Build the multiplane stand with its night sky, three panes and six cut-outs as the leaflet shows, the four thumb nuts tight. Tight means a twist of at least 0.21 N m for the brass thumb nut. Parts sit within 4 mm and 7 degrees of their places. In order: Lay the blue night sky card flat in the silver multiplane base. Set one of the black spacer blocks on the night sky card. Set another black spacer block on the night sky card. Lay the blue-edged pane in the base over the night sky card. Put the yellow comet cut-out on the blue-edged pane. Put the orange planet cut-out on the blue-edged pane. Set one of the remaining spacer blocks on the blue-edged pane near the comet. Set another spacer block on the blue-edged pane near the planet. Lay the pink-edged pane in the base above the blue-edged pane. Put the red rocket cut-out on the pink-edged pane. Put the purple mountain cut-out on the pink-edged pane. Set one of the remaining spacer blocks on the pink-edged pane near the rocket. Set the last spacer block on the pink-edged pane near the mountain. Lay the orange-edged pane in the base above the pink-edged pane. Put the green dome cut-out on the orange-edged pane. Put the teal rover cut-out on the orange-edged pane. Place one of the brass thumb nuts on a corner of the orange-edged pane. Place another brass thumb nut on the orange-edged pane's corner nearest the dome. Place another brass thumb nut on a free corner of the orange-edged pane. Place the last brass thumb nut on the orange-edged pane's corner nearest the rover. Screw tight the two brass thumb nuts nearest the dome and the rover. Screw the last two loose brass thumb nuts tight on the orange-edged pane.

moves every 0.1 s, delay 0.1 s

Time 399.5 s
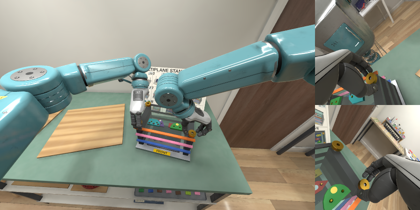C540 R533585311500600500600500509031t515523624i524570626m506570625e569508287 L481585325500600500491500600031t515476624i524430626m507430626e429535306 E504539

R500499500500448500500 L500499500500448500500e453497487
R500500500500447500500t500501500 L500500500499446499500
R500500500500447500500e541498484 L500500500500446499500e453492479
R500500500500446500500 L500499500500446499500
R500499500500448500500e549507478 L500499500500448499500e466483477
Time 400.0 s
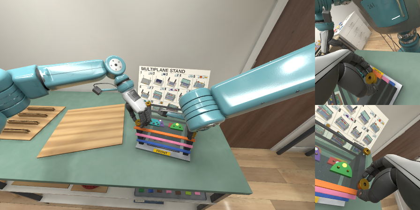C540 R533585311500600500551500586032t515523624i524570626m506570625e585505281 L481585325499600500415499552031t515476624i524430626m507430626e406533298 E504539

R501500500500453500500 L501500500500452499500
R501500501500457501500e539511477 L500500500500456500500e489468481
R500501500500462501500 L500500500500462500500
R501500500500466500500 L500499500500466499500
R501501500499468500500e513501486 L500500500500468499500e505478494
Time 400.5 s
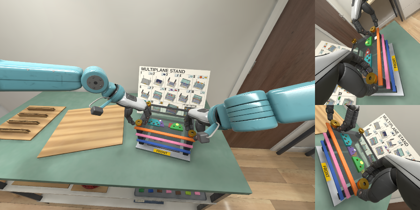C540 R532585311500600500469500595031t515524624i524570626m506570625e607510270 L480585326499600500405499470031t515476624i524430626m507430626e395519289 E504539

R500500501500469500500 L500500500500468500500e503493499
R500499500500469500500 L500500500500468500500e505502504
R500500500500468500500e509514499 L500500501500467500500
R500500501501467500500e512532505 L500499501500467499500
R500501500500465500500e513545509 L501499501500465499500
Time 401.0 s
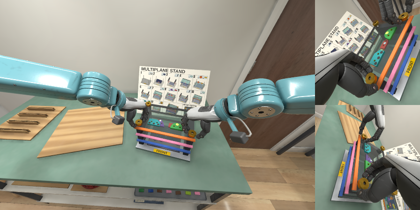C540 R533585311500600500421500562031t515524624i524570626m506570625e612512265 L480585326499600500438499421031t515476624i524430626m507430626e398514288 E504539

R500500500500462500500e505547513 L500500501500462500500
R501500500500458500500e495539518 L500500501500458500500
R501501500500452500500 L501499500500452500500t500500501
R500501499500447500500 L501500500500448500500
R499500500501445500500e467510530 L500501501500446500500e550497513
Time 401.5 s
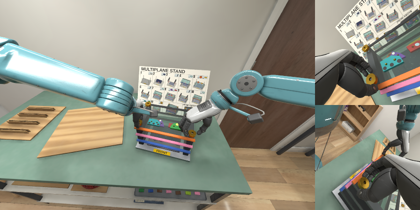C540 R533585311500600499400500492031t515524624i524570626m506570625e612533273 L480585326500600500509500400031t515477624i524430626m507430626e414510295 E504539

R499500500501446500500 L499501500500445500500
R500500499500446500500e458502528 L500500499500446501500t500499500
R500501500500451499500e460497523 L500500499500451501500t500499499
R500500501501461499500 L500500500500462500500
R500500500501475499500e479494509 L500500500500475500500
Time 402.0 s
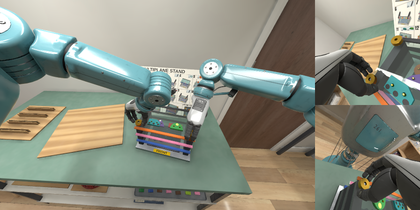C540 R532585311499600499452499412031t515524624i524570626m506570625e593536288 L480585326500600500588500452031t515476625i524430626m507430626e437511300 E504539

R500500500500489499500 L501500500500489500500
R501500500500497499500
L500501500
hold
Rt500505500i500494500m500495500 Lt500495500i500506500m500506500
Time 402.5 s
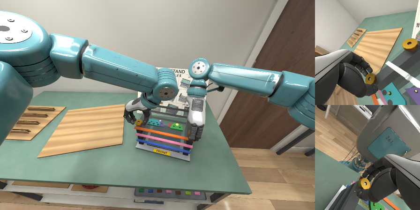C540 R533585311500600499473499404031t515524624i524570626m506570625e588535290 L480585326500600500596500473031t515476624i524430626m507430626e440513301 E504539

hold
Rt500505500i500494500m500495500 Li500506499m500506499
Rt500501500i500498500m500499500 Lt500499500i500502500m500502499
Rt500505499i499496499m500497499 Lt501495498i500503499m500504498
Rt501510497i499494498m500495498 Lt501490498i499504499m500505498
Rt501512497m500494498 Lt501487497i499506498m499507498
Rt501509498m500495498
Rt500507498i499496498m499496498
hold
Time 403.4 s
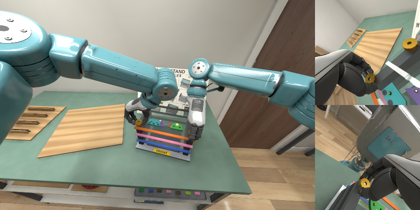C540 R533585311500600500473500404023t515528624i524565626m507567625e588535290 L480585326500600500596500473023t515473624i524436625m506435626e440513301 E504539

R500500500500504500500 L500499501500503500500
R499500500500512500500m500496499 L500499501500511500500
R499499500500523500500 L500500500500524500500
R500499500501537500500 L500500500500538500500
R500500501501547500500e538497478 L499500501500547500500e470490493
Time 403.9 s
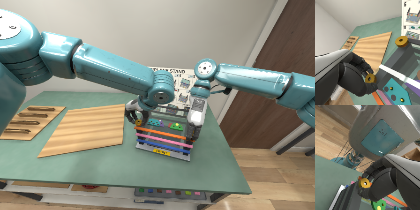C540 R533585311501600500450500414023t515528624i524565625m506567625e592535288 L480585326500600500586500449023t515473624i524436625m506435626e438512300 E504539

R500500501500551501500t501508498i499495499m500495498 L500500501500550500500
R500500501500551501500t501509498i499494499m500494498e536491472 L500500501500550500500
R500500502500551500500t501510498 L499500501500551500500
R500500502500550500500 L499500500500549500500e452505486
R500500502500546501500 L499500501500546500500
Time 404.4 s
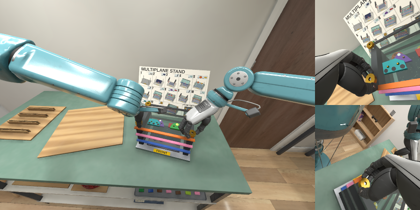C540 R533585311501600500401501490023t516528624i524565625m506567625e610532275 L481585326499600500510500400023t516473624i524436625m506436626e417510296 E504539

R500500502501543501500e511475480 L500500501499543500500t499487497e462509485
R500500502501540500500 L499500501499539499500
R501499502500537500500 L499500501500536499500
R501500501500535500500e499493498 L499501501500535500500e482505490
R501500501501535500500e498506504 L499500501499535500500
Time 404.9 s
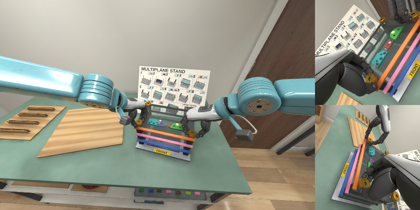C540 R532585311500600499420500560023t516528624i524565625m506566625e615520266 L481585325500600501439500421022t516473624i524436625m506435626e399515289 E504539

R501500502501536500500 L500500502499534500500t498488497e490512498
R501500502500536500500 L500500502500535499500e491528504
R501500502500538500500 L500500502500537499500e493542508
R501500502500539500500 L500500502499538500500
R501500502500542499500 L500500502499542500500
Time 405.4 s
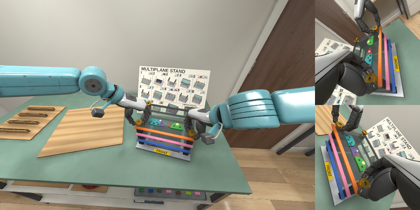C540 R532585311499600500476500597023t516528624i524565625m506566625e611520271 L481585325500600501403500476022t516473624i524436625m506435626e393525289 E504539

R502500502500548499500 L500500501499547500500
R501500502500551499500e454490527 L500500501499550500500
R502500501500551500500t500512497m500496499 L501501501499551500500
R502500501500551499500e455491517 L501500501499552500500e545505522
R501501501499552499500e453482510 L501500501499552501500
